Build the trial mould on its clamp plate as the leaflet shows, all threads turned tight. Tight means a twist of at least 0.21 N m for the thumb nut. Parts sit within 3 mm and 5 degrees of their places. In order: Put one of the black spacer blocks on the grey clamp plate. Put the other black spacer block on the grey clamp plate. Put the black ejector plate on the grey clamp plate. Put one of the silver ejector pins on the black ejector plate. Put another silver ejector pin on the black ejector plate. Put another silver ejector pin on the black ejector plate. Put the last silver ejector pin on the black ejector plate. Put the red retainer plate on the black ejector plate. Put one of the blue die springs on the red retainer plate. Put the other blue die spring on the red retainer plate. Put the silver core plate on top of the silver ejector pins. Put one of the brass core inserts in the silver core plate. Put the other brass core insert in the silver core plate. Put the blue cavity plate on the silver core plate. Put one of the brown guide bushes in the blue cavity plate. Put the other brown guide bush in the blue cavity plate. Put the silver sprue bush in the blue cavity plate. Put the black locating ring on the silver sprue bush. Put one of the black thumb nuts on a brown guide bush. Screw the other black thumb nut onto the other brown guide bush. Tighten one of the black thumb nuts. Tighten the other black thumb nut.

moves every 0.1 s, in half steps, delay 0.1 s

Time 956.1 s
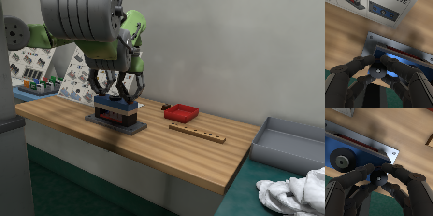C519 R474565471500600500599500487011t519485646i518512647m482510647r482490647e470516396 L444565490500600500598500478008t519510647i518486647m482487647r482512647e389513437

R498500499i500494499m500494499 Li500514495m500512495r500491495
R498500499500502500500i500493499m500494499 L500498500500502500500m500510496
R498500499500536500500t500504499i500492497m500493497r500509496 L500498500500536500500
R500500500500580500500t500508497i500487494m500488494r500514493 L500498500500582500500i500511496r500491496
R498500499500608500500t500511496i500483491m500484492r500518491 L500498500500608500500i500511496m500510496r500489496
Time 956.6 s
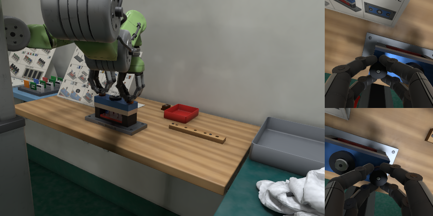C519 R474565471500600500596500471008t519485646i518509648m482508647r482492648e470516396 L444565490500600500593500463000t519507646i518490646m482491646r482510646e389513437

R498500499500616500500 L500498500500616500500t499493497i500511496m500510496r500489496
R499498502501616498500 L500496500500618500500t499492496i500513495m500512495r500488495
R499498502501616498500 L501496498500618500500t499491496i500514494m500512495r500488495
R500498500500616500500m500486493 L501498498500616500500
R500498500500616500500 L501498498500616500500
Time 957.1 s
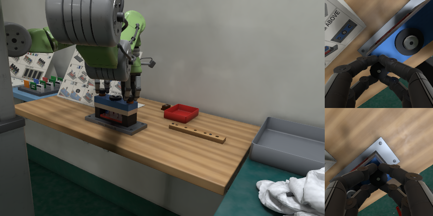C519 R474565471500600500526500403001t519490645i518508646m482506646r482494647e470522397 L444565490500600500517500401000t520506646i518491646m482493645r482508645e389517437

R500498500500616500500 L501496498500616500500
R500498500501616498500 L501496498500616500500
R500498500500616500500e500498503 L501496498500616500500e508524509
R501498498500618500500e500490500 L501496498500618500500e506516505
R501498498500618500500e499492502 L501496498500618500500e503502502
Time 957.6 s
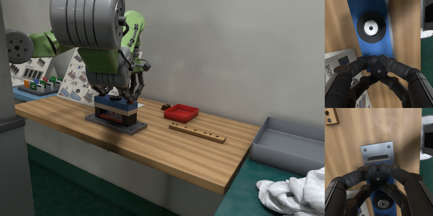C519 R474565472500600500431500428001t519490645i518508646m482506646r482494647e470526398 L444565490501600500424500435000t520506646i518491646m482494645r482508645e390522438

R501498498498616499500 L501496498500616500500
R501498498498616499500e500500503 L501496498500616500500e503502502
R501498498500616500500e500496500 L500496497502616501500e503500502
R502498497501616498500e500496500 L500496497502616501500e502496501
R502498497500616500500e502498501 L498496499500616500500e502498501
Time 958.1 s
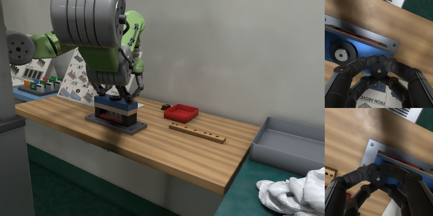C519 R474565472500600500403500522001t519490645i518508646m482506646r482494647e470525398 L444565490500600500405500531000t520505646i518491646m482495645r482508645e391523439

R501498496500616500500e502498501 L498496499500616500500e502498501
R501498496500616500500e500498500 L498496499502616501500e502500501
R500498497500618500500e500498500 L500496500502616501500e502502501
R500496497500618500500e500496500 L500496500500616500500e502502501
R500496497500616500500e500498500 L500496500500616500500e502500501
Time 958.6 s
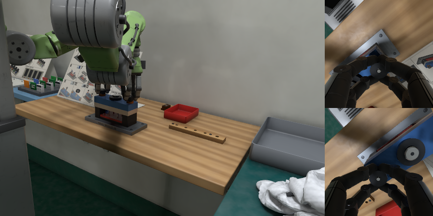C519 R474565472500600500469501595001t519490645i518508646m482506646r482494647e470525398 L444565490499600500478500597000t520505646i518491646m482494645r482507645e391524439

R500498497500616500500e500500500 L500496500500616500500e500498500
R498496496500616500500 L500496500501618498500e500496500
R498496496500616500500 L500496500501616498500
R498498496502616501500 L500496500501616498500e500500500
R497496498502614501500 L500496500500614500500
